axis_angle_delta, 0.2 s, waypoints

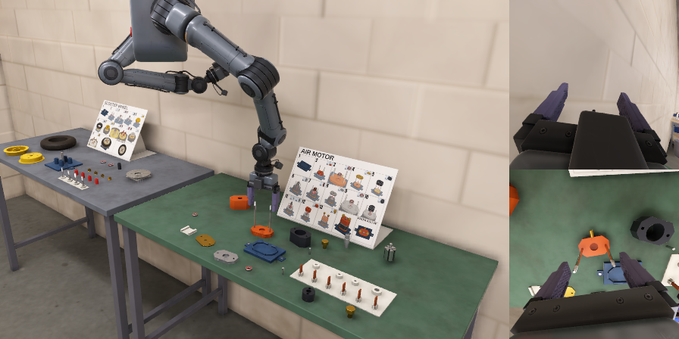R 339 -240 972, 0 0 -100, 75 -66 0, 90. L 328 233 1445, 86 0 51, 0 -100 0, 94. Base. Camera 13 -1630 1640, 19 92 -35, 98 -20 2

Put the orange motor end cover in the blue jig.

right position: 0.0 0.0 -1.0; gripper: 5.0
left rotation: -0.03 1.00 0.05 0.1
base: 0.0 0.0 0.0
